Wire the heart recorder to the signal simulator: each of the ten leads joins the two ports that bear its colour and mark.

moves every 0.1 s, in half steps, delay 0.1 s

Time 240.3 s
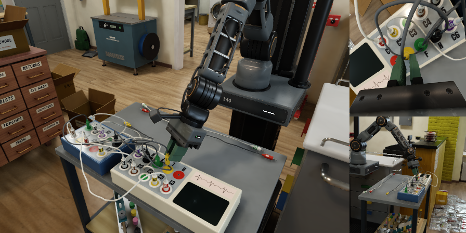C532 R500609372460588475448500585011e553506436

hold
hold
hold
R503508500
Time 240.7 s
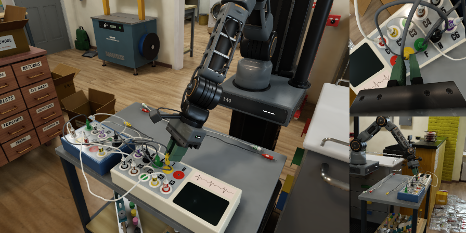C532 R500609372460588475448500585011e553506436

R506516501
R521514505
R536504509
R538498513
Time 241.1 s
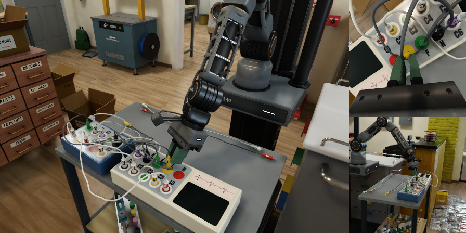C532 R501612373460588476448500585011e553506435

R530500511
R515500507
R500500503
R478500496
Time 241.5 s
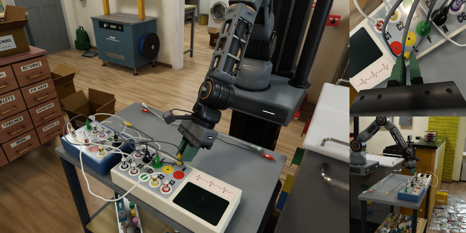C532 R508612375460588475448500585011e556504436

R462500490
R462498487
R472496488
R484498494
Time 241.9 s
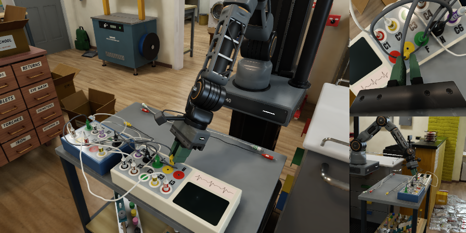C532 R502611373460588476448500585011e553506436

hold
hold
hold
hold
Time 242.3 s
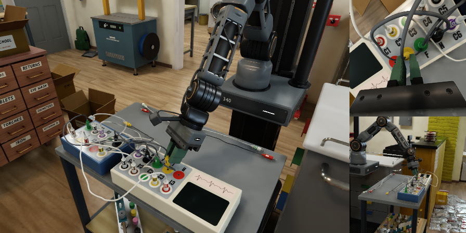C532 R500611373460588476448500585011e552507435

R500498500
hold
R500502500
R500508500
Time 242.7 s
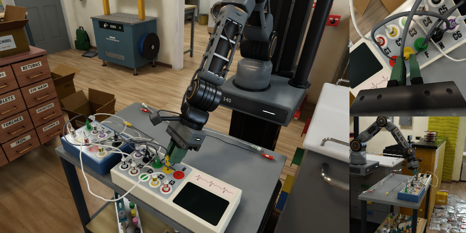C532 R500611373460588476448500585011e553507435

R500512500
R500514500
R500518500
R501522502
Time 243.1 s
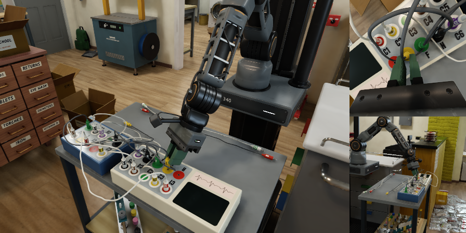C532 R500613372459588475448500585011e552508435

R501520502
hold
hold
R501514502
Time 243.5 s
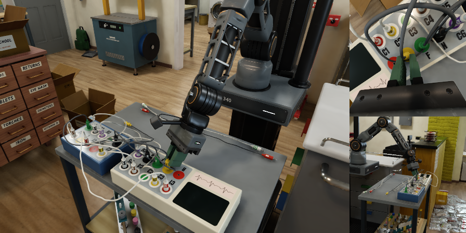C532 R500614372459588475448500585011e552508434

R502520503505500497500
R502530503
R503538505505500494500
R505544507
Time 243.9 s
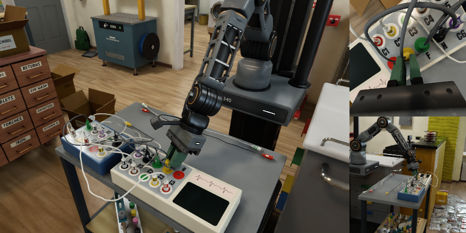C532 R500614372458588475448499585011e552509433

R505536507505500494500
R503532505
R502518503504500495500
R501502502500500497500
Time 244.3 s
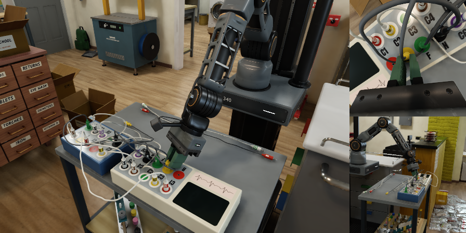C532 R500616372459588475448499585011e551510433

R500500500
hold
hold
hold
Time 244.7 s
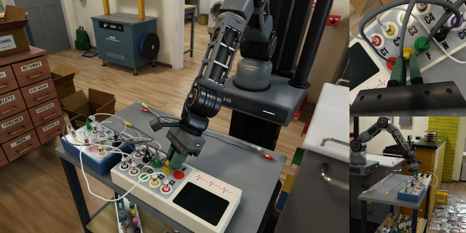C532 R500616372460588476448500585011e551509433

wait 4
R502500499500500500510
hold
hold
hold
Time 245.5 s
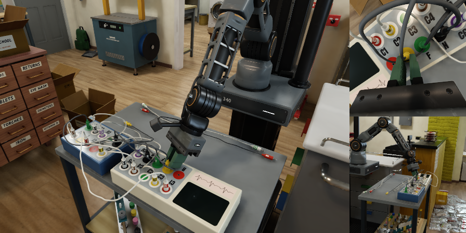C532 R500616372459588476448500586011e551509433

hold
hold
R505480504500500497500
R514446510504500492500
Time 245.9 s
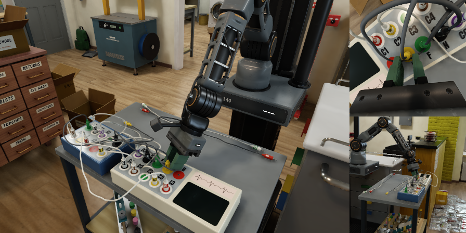C532 R500616372460588476448500585021e551509433

R520416515508500487500
R524402517512500479500
R524400520518498473500
R518400526518496470500
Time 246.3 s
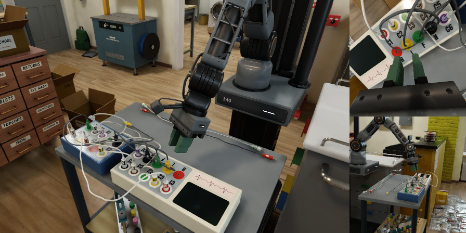C532 R504600375468593481448500586021e556501441

R506416540518490470500
R485444555516480474500
R469474561517474479500
R462492558516470481500
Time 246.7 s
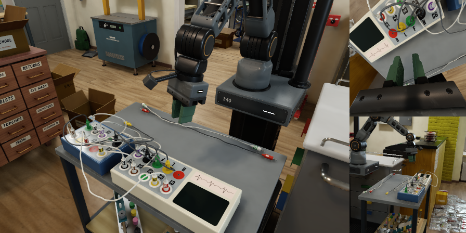C532 R506583382486599490443500582021e557496448

R463504552516470484500
R462510551514468485500
R461514549515468487500
R460514547516470489500
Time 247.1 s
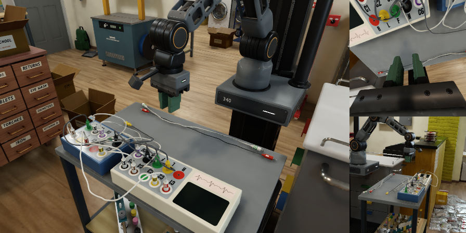C532 R497582395501600501424500565021e551498450

R462516546518470490500
R462516546518468490500
R462516546520468491500
R460514545519470492500
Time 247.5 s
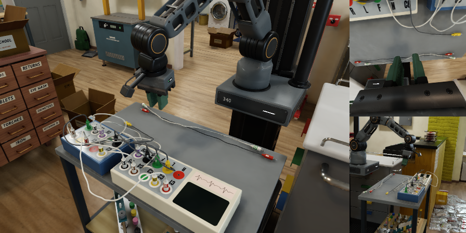C532 R489586405508599515411500545021e544502449

R460514545520470493500
R460514545520468493500
R460516545519468496500
R459516543520470498500
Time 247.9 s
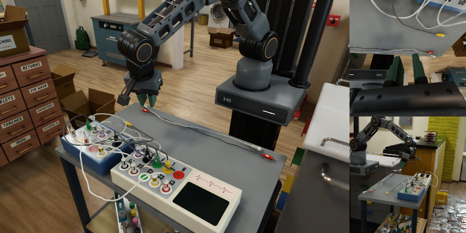C532 R481588414508595529403500526021e538508448

R461514542520470498500
R461516542522468500500
R462516544520468501500
R464516542520468501500
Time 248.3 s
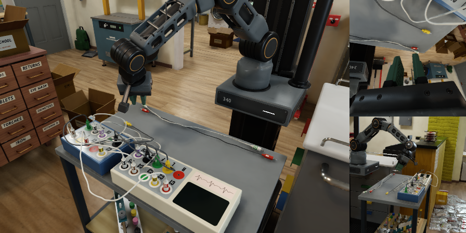C532 R472592423502590545400500503021e533512447

R463516541519470503500
R460516540521468505500
R463516541519468506500
R464518540519468506500
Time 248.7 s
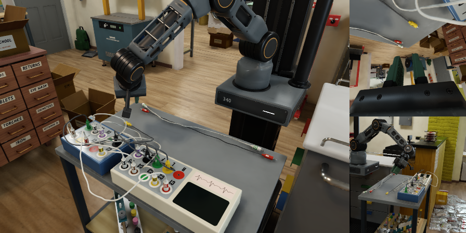C532 R463596434486581558403500476021e531515447

R464518540520470508500
R465522537519470509500
R465524537517468510500
R468526537517468510500
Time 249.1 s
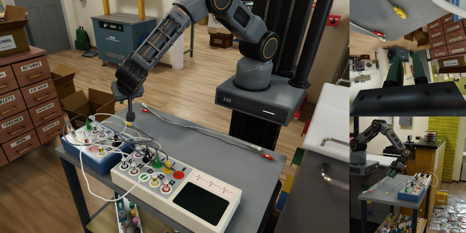C532 R455600442468571563411500454021e529516448

R469528536516468513500
R470532533516468513500
R472538529515468514500
R475544527515468514500
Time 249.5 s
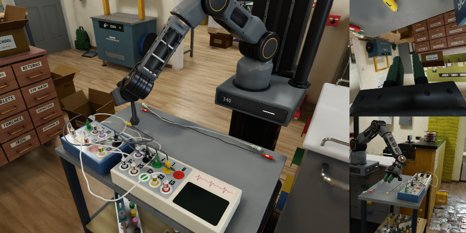C532 R448607450447559561424500434021e527518450

R480554521512470514500
R488566514508474511500
R493556507505482507500
R497528502
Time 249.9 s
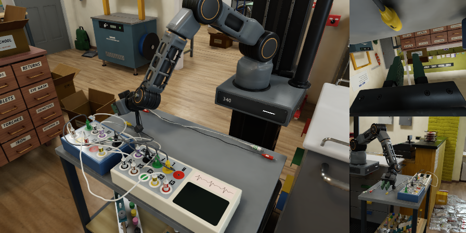C532 R444618455430548552440500420021e522524451

hold
hold
hold
hold
R524498486
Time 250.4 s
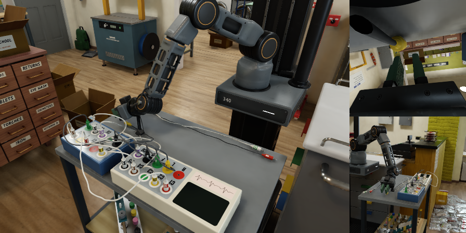C532 R443622455428547550443500418021e520527451

R547498470
R557498463
R553500468
R531500481
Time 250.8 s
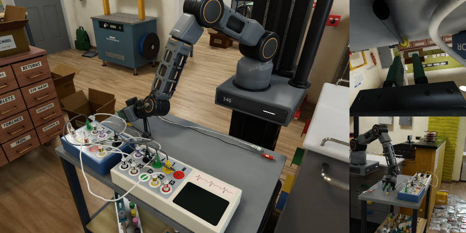C532 R452622450428547550443500418021e524525447

R510500493500502500500
R500502500
hold
R500502500
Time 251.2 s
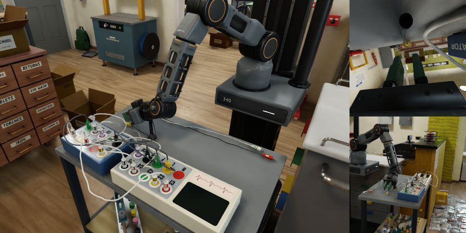C532 R456622448428547551442500418021e526524445

R498510497500502500500
R495518493500504500500
R495520493
R499518498500502500500
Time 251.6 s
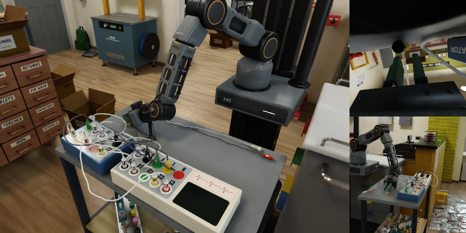C532 R455623447428547552442500419021e525526444

R500512500
R500510500
hold
R500502500
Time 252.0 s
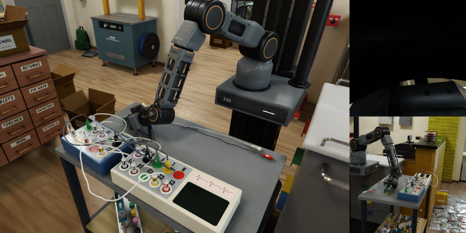C532 R455627447429547553440500420021e524529443

hold
hold
R500500500500500500487
hold
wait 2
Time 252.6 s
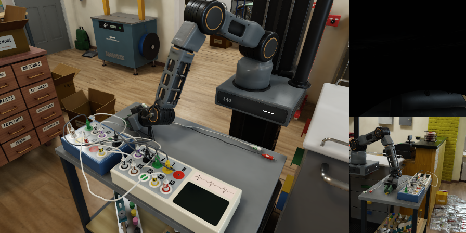C532 R455627447429547553440500420015e524529443

hold
hold
R502482503498500497496
R506450513492500489500
R511428519485500481500
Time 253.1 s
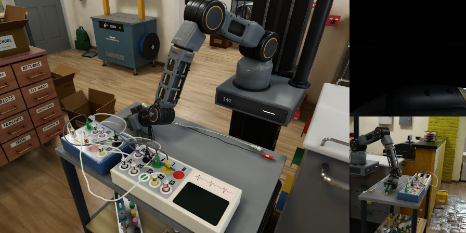C532 R455626447430548552441500420011e524528444

R510422522480500475500
R508424521479502470500
R507426520479506470500
R504430517478512472500
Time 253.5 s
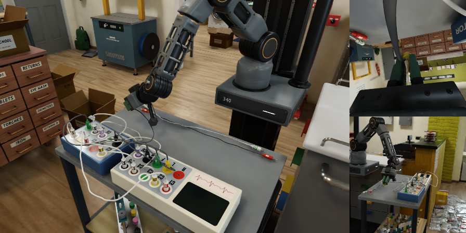C532 R457610451439566545441500420011e532509454

R501434512480516475500
R499438508481520477500
R498442504480524478500
R493444497478526479500
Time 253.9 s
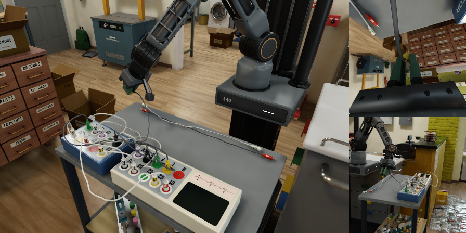C532 R457595454458582539432500427011e538500462

R489446491479524480500
R486450483477524482500
R482454478479524483500
R478460472477524484500
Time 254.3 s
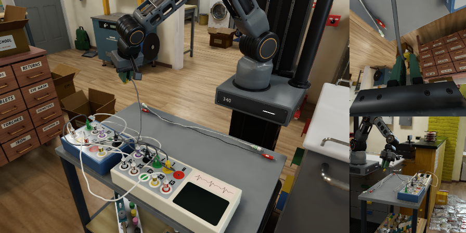C532 R455583452477592530420500441011e537500465

R474468467475524486500
R470476465475526488500
R469484463475524488500
R470490460475524488500
